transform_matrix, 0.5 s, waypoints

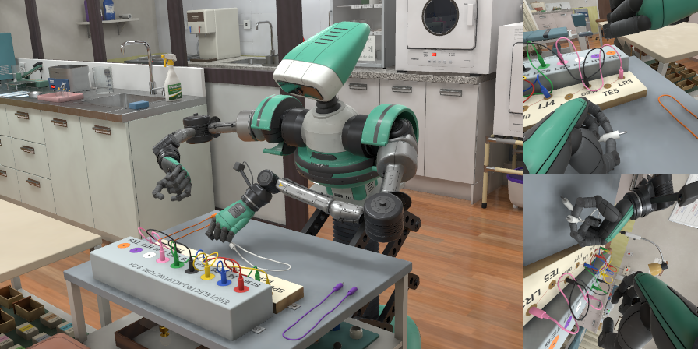R 599 -189 165, 87 23 -43, -26 97 -1, 12, tips 17 27 107, 18 66 107, 6 43 74, -10 40 66, -22 39 59. L 485 -121 32, -2 -53 -85, -100 4 0, 1, tips 16 -35 106, 19 -56 108, 6 -45 62, -10 -42 56, -22 -41 51. Base. Camera 1573 1043 676, -71 -64 -28, -66 75 -5
right matrix: -0.413 -0.257 0.874 0.599 -0.115 0.966 0.230 -0.189 -0.904 -0.005 -0.428 0.165; gripper: 0.012; thumb: 0.017 0.027 0.107; index: 0.018 0.066 0.107; middle: 0.006 0.043 0.074; ring: -0.010 0.040 0.066; little: -0.022 0.039 0.059
left matrix: -0.037 -0.999 -0.024 0.485 -0.849 0.044 -0.527 -0.121 0.527 0.001 -0.850 0.032; gripper: 0.001; thumb: 0.016 -0.035 0.106; index: 0.019 -0.056 0.108; middle: 0.006 -0.045 0.062; ring: -0.010 -0.042 0.056; little: -0.022 -0.041 0.051
base: 0.000 0.000 0.000

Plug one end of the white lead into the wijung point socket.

right matrix: -0.413 -0.257 0.874 0.598 -0.115 0.966 0.230 -0.189 -0.904 -0.005 -0.428 0.164; thumb: 0.017 0.028 0.107; index: 0.018 0.067 0.108; ring: -0.010 0.040 0.065; little: -0.021 0.039 0.059
left matrix: -0.270 -0.962 -0.048 0.502 -0.935 0.274 -0.225 -0.097 0.230 -0.016 -0.973 0.095; thumb: 0.018 -0.042 0.103; index: 0.020 -0.050 0.104; middle: 0.006 -0.044 0.063; ring: -0.010 -0.043 0.056; little: -0.021 -0.041 0.051
base: 0.000 0.001 0.000
